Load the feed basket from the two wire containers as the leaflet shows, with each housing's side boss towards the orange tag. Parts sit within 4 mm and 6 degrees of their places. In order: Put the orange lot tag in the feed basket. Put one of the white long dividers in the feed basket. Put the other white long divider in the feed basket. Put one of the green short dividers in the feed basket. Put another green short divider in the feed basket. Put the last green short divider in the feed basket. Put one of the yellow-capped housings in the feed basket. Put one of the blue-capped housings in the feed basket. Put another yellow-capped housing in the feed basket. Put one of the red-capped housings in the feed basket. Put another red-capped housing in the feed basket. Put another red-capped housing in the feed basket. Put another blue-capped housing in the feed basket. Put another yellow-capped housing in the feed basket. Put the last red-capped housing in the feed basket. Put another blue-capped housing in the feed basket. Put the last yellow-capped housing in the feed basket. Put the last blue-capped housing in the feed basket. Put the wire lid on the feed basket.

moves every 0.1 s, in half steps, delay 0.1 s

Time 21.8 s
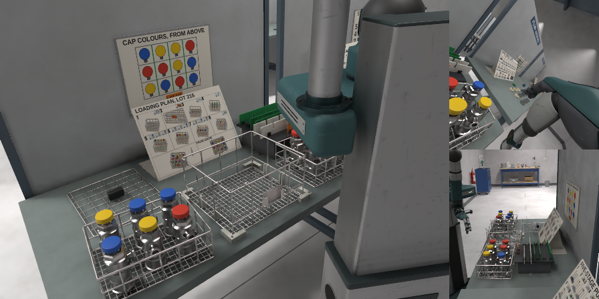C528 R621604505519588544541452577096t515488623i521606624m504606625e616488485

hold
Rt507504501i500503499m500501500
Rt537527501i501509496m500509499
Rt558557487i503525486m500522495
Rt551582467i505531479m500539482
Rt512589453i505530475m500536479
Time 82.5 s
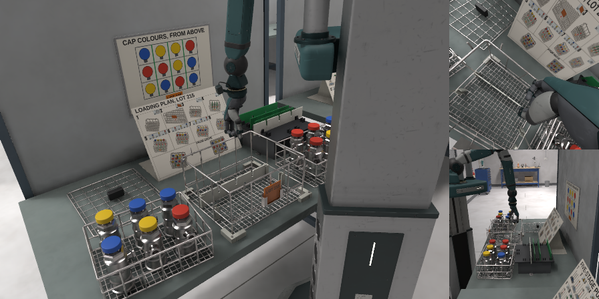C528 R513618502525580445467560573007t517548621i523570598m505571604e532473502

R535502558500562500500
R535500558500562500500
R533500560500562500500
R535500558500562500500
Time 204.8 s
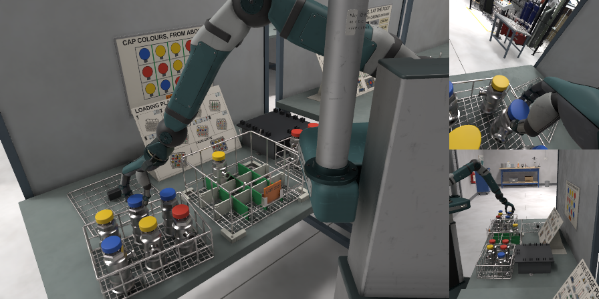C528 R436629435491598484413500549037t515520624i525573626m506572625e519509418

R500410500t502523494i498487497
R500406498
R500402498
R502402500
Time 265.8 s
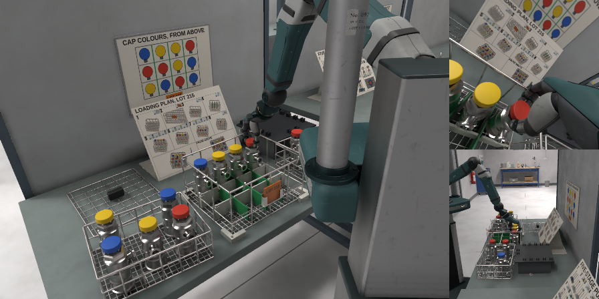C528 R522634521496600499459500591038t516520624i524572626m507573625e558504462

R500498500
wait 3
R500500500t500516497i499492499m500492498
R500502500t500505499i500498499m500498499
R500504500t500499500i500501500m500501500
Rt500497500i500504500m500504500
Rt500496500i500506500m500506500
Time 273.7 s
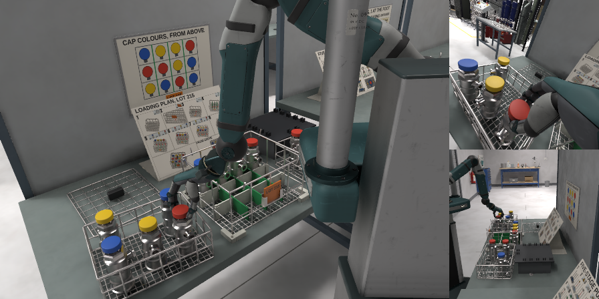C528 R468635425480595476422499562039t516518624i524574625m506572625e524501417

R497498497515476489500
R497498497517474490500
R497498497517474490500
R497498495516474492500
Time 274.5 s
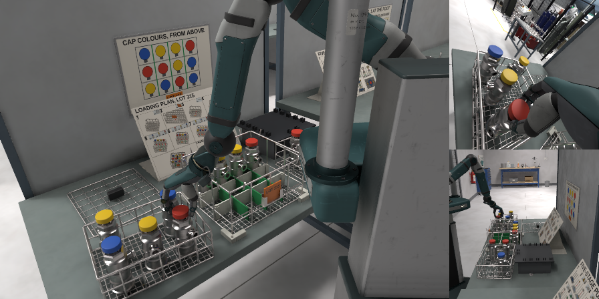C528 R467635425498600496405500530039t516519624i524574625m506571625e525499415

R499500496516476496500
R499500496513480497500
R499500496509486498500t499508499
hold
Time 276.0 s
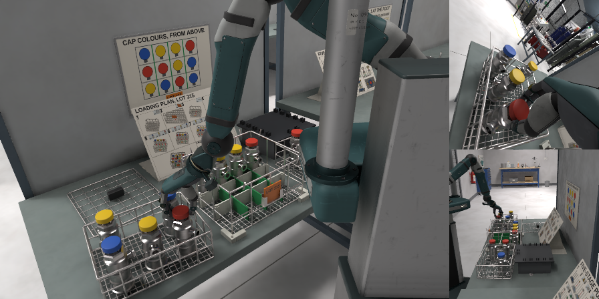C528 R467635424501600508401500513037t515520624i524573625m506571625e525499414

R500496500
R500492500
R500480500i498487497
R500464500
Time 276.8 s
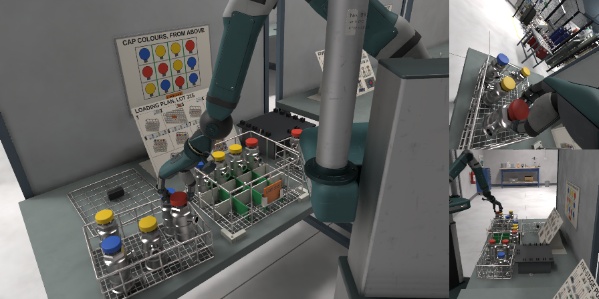C528 R467619424501600508401500512036t514520624i524573626m506570625e535487411

R502406500
R502406500
R502408507500502500500
R508414516500504500500
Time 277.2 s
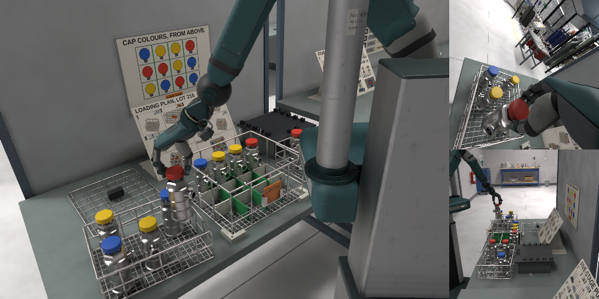C528 R467601424501600508401500513036t515520624i525573626m506570625e545479409

R517434537500510500500
R527460558498516500500
R534480579498522500500
R541492593498524500500
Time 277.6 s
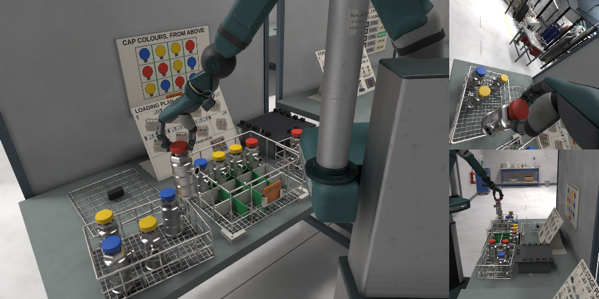C528 R473589436501600507403500524036t515520624i525573626m506570625e558472409

R544496597498526500500
R545498600500526500500
R545498600500526500500t503522495
R544498597500526500500
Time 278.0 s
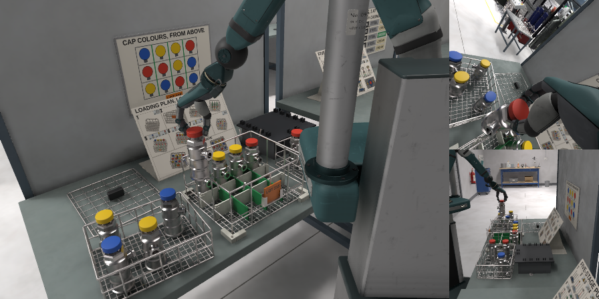C528 R482589456502600505410500543036t515520624i525573626m506570625e561472415

R538498586500522500500
R531498567500518500500
R520498542500510500500
R511498521502504500500
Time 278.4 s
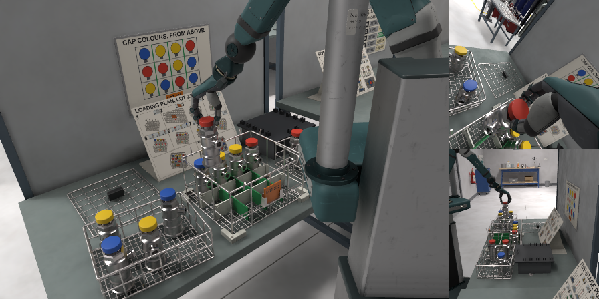C528 R488589470503600504416500554037t515520624i524573626m506570625e562472419

hold
hold
hold
hold
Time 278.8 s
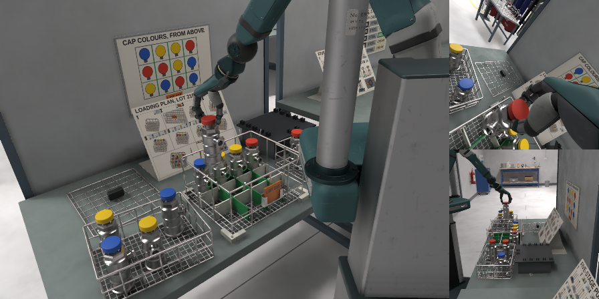C528 R489589471503600504416500555037t516520624i524573626m506570625e562472420

hold
hold
hold
R500506500498504501500
R502520500
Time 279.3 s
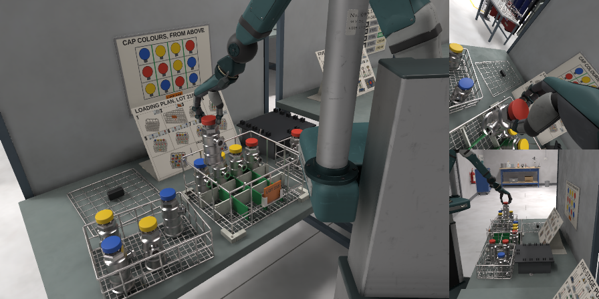C528 R489589471502600504416500555037t516520624i524573626m506570625e562473420

R504544501498504501500
R502564500498504501500
R502580500
R500586500500502502500
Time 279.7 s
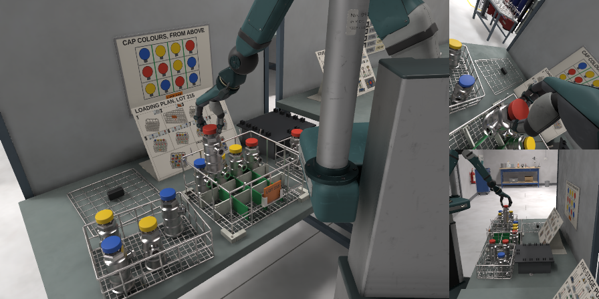C528 R489601471502600502418500557037t516520624i524573626m506570625e554478426

R500588500
R500586500
R500580500
R500570500
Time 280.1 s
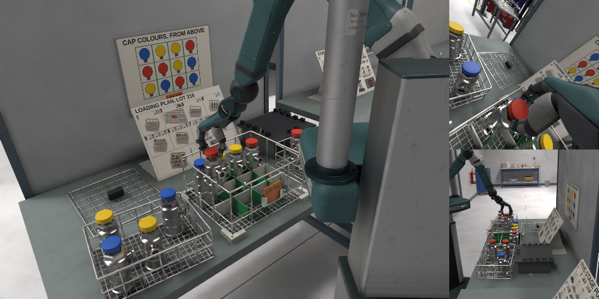C528 R489618472501600502419500558037t516520624i524573626m506570625e545487433

R502556499
R502540499
R500526500
R500518500
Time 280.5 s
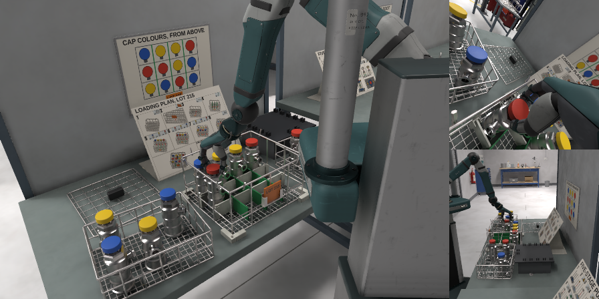C528 R489632472501600502419500558037t516520624i524573626m506570625e538496438

R500510500
Rt503523495i497486497m500492498
hold
hold
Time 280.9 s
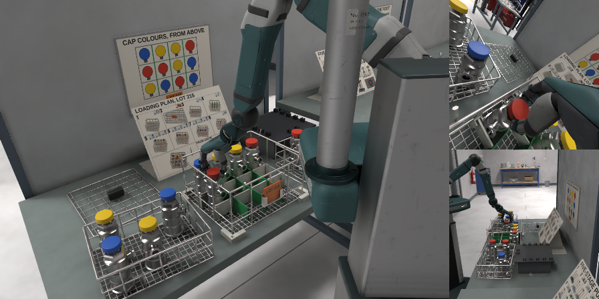C528 R489634472501600502419500558037t516520624i524573626m506570625e537499439

hold
R500502498t501512498i499493499m500496499
Rt499500500i501500500m500499500
Rt500498500i500502500m500502500
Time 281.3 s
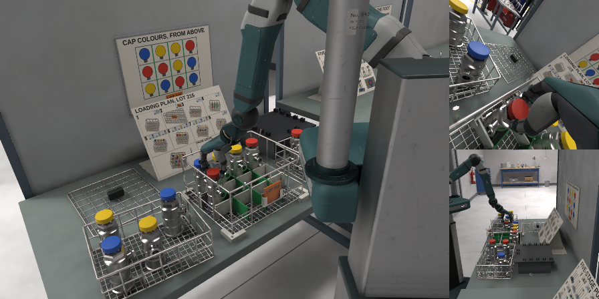C528 R489634472501600502419499558040t516518625i524575626m506571625e537499439

R502502500t500496500i500504500m500504500
Rt500491500i499510500m500513500
R500500500t499490500i500510500m500514500
Rt499494500i500505500m500509500
Rt499499500
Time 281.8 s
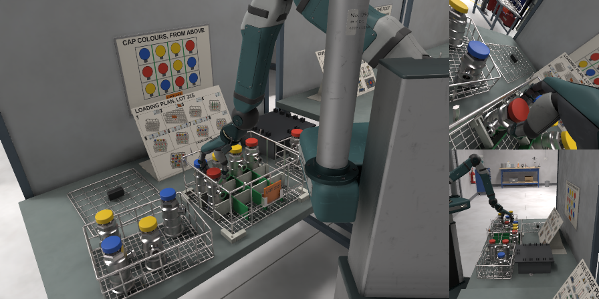C528 R489635472501600502419500558060t516509625i523584626m506584625e537499439

hold
Rm500499500
R500498500
R500496500
R500492500
R502486500
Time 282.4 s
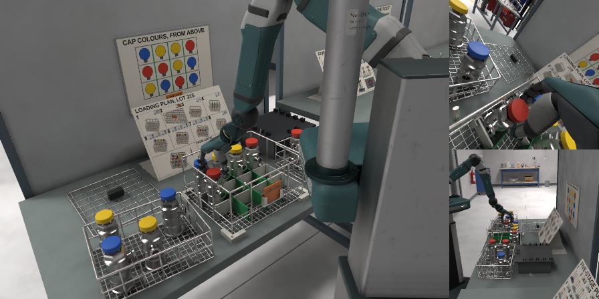C528 R489634472501600502419500558058t515510625i523584626m506583625e537498439

R502478500
R500472498
R500464500
R504454501
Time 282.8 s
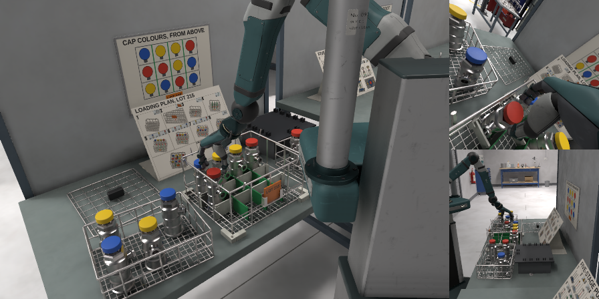C528 R489628472501600502419499558058t515510625i523584626m506583625e540493437

R510450509500504500500
R522452518498510501500
R541464533497520505500
R560480550494528507500
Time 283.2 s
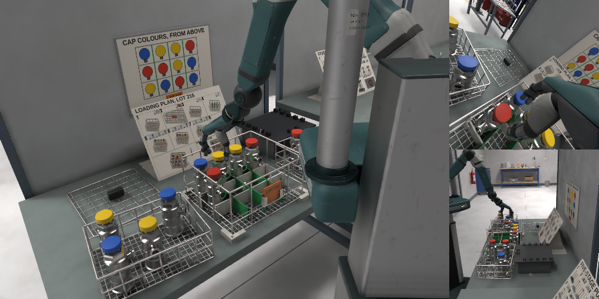C528 R494618475499600501424499565058t515510625i523584626m506583625e548486435

R574492560494534509500
R581498565494538509500
R584500568494540509500
R586500569496540509500
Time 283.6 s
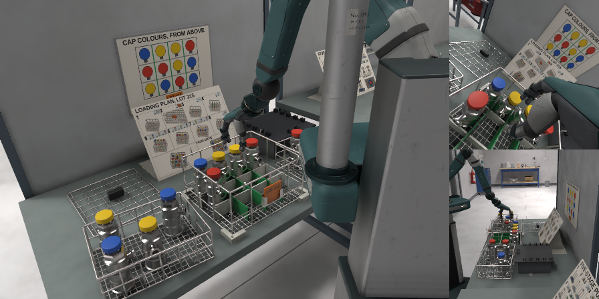C528 R510617488492600497445498583058t515510625i523584626m506583625e556485440

R588498569498540510500
R588498569497540512500
R588500569497540512500
R588500569498538510500
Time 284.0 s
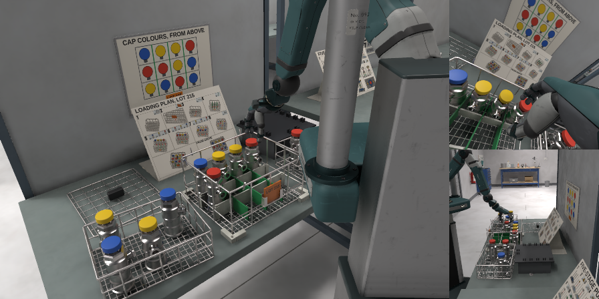C528 R527617502482598498472497596058t515510625i523584626m506583625e565485447

R588500567498538510500
R589500565497538512500
R588500567499538512500
R588500567500536510500
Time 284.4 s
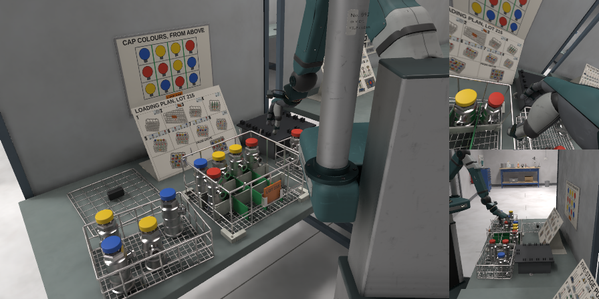C528 R545616517474596502501498600058t515510625i523584626m506583625e573487453

R587500565500534510500
R585502564501534511500
R578512559501530511500
R566526547500524508500
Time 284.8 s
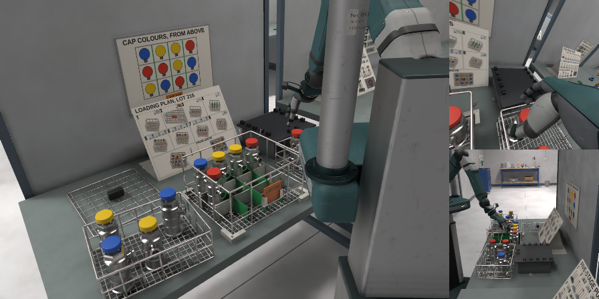C528 R562617530467594509526500597058t515510625i523584626m506583625e581490458

R548538532500518506500
R527546517
R515542508502504500500
R507526504
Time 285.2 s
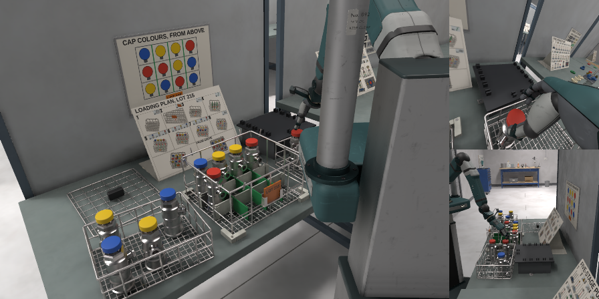C528 R568626535465593512534500594058t515510625i523584626m506583625e584498465

R502510500
hold
hold
hold
hold
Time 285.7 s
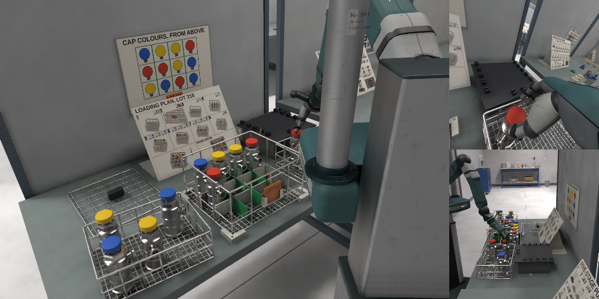C528 R568628535465593513534500594058t515510625i523584626m506583625e584499466

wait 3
R500504500t500504500i500496500m500495500
R500510500
R500518500t500504500i500496500m500495500
R502524499t500504500i500495500m500495500
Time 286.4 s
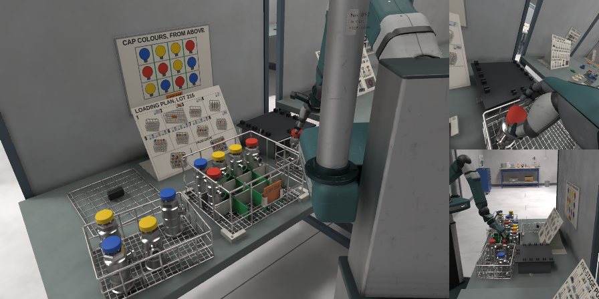C528 R568630535465593513534500594051t516513625i523580626m506579625e584501467

R502526499t500504500i500495500m500495500
R500524500t500504500i500494500m500495500
R500516500t499504500i500494500m500495500
R500508500t499505500i500497500m500495500
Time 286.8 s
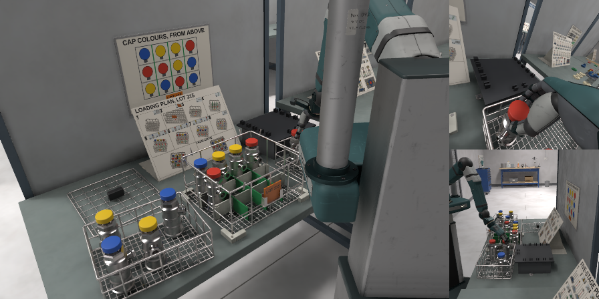C528 R569634535465593513534500594041t516517625i524574626m506573626e583504470

Rt500501499i500498499m500499499
Rt501506499i500496499m500498499
hold
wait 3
R500500500499496496500
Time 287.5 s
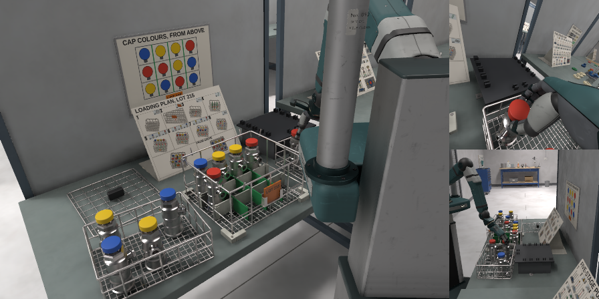C528 R569635535465593513534500594040t515518624i524574626m506572625e583505470

R500500500498492493500
R498500501495484486500
R495498503494478482500
R495498503495476480500
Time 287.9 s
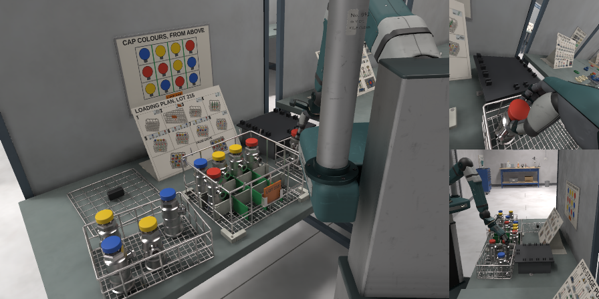C528 R568635535471596508526500597040t516518624i524574626m506572625e583504469

R496498501497474479500
R496498501499472479500
R495498503499472479500
R495500503499472479500
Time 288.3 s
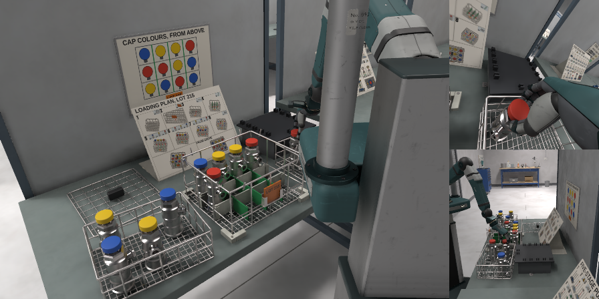C528 R568635535486599501506500600039t516518625i524574626m506572625e582503469

R496500501501472480500
R494500499501472480500
R494500499502472482500
R494500499504472483500
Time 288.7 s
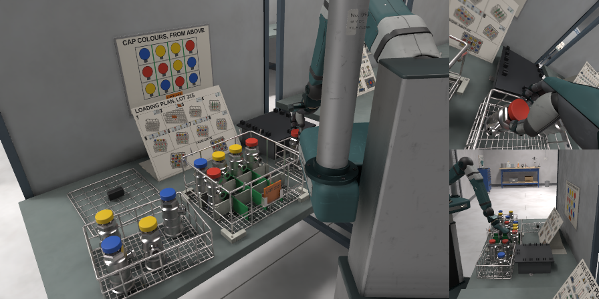C528 R568635535499600500487500599039t516518625i524574626m506571625e581503469

R494500499505472481500
R496500499504474483500t499506499i499495499
R496500499504478484500
R498502500504486491500
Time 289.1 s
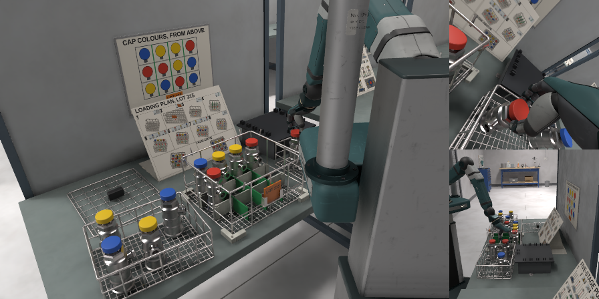C528 R567635535514599505465500594039t516518624i524574625m506571625e580503468

R498502500503494497500
R498500500500498498500
R500500500t500508499m501498500
hold
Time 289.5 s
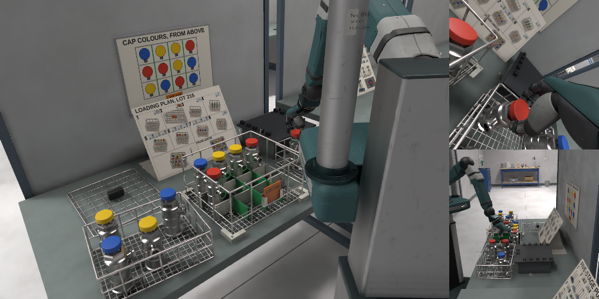C528 R567635535517598508460500592039t516518624i524573625m506571625e580503468

hold
Ri500495499m500498499
hold
hold
hold
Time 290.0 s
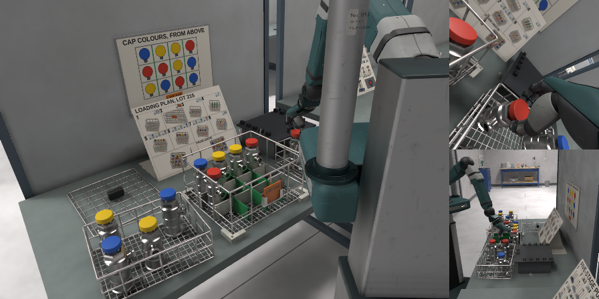C528 R567635535517598508460500592039t516518624i524573625m507571625e580503468

hold
R499500498
hold
Rt501507499
Rt501506500i499496500m500499500
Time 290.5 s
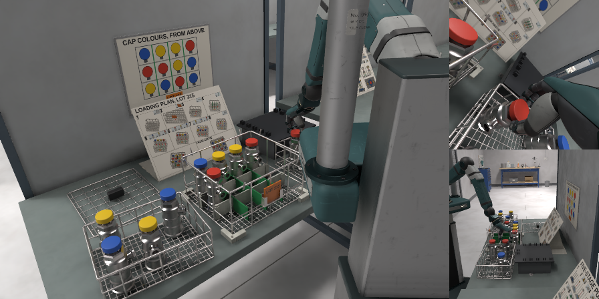C528 R567635535517598508460500592039t515518625i524574626m507572625e579503468

hold
Rt501507499i499495500m500498500
Rt502512498i499492499m500495499
Rt502516497i499490498m500494498
hold
Rt502517497i499489498m500493498
R500498500
R500494500
R500482500
R500466500t501519496i499489498m499493498
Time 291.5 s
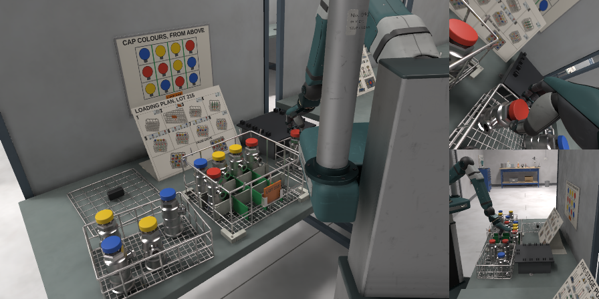C528 R567634535517598507460500592038t516519625i524573626m507570625e580502467

R500446500t502521495i498488497m499492497
R500428500t502523494i498486497m500491497
R500416500t502524494m500491497
R500412500
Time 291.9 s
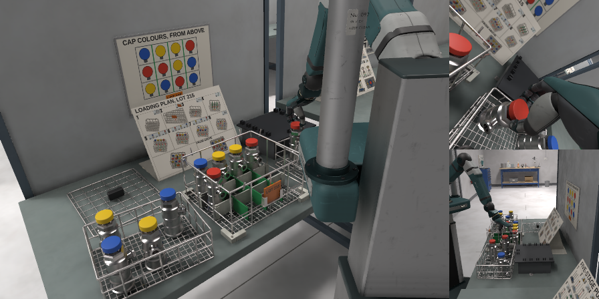C528 R567624535517598508460500592037t516519625i524573626m506570625e580495463

R500408500
R500408500
R497408497498498500500
R490414491
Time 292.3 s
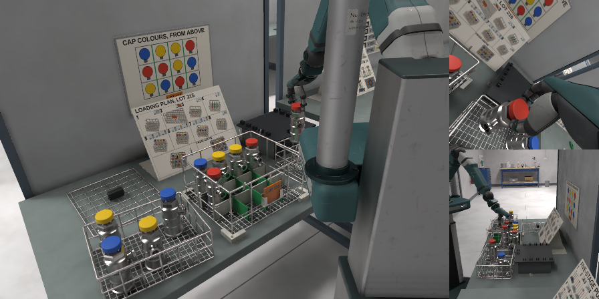C528 R567602535517598508460500592037t516520625i524573626m506570625e583481448

R473432477500494500500
R456454462500490500500
R439474448500486500500
R427490438500482502500
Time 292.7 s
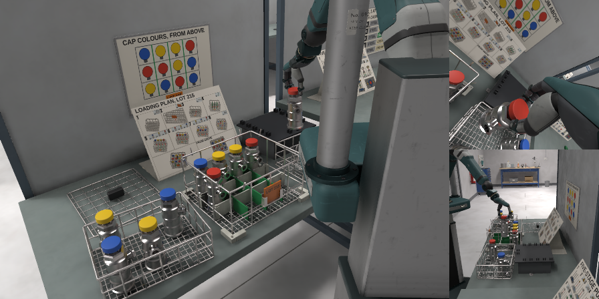C528 R562590530517598508456500590037t516520625i524573626m506570625e582476440

R420498433500482502500
R418498432498480501500
R418498432498478500500
R418498432500478502500
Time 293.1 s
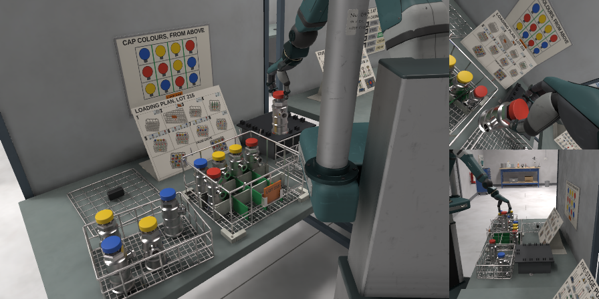C528 R543589515515598511442500582037t516520625i524573626m506570625e577472431

R417498430500478502500
R417498430498478501500
R417498430498478501500
R417498430498478501500
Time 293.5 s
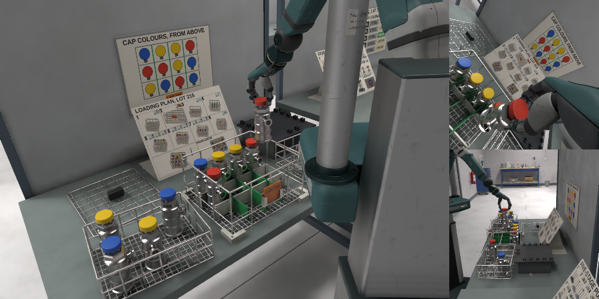C528 R526589501513598513429500571037t516520625i524573626m506570625e573471425

R418498430498478501500
R420498433500478502500
R432498442500480502500
R446498453498486500500
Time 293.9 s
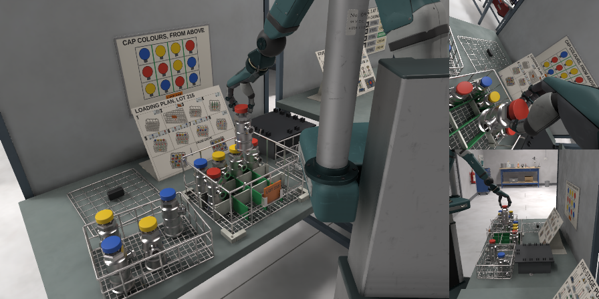C528 R511589489510599514420500559037t516520625i524573626m506570625e570471422

R464498470498492501500
R482498483500496502500
Rt500523494
hold
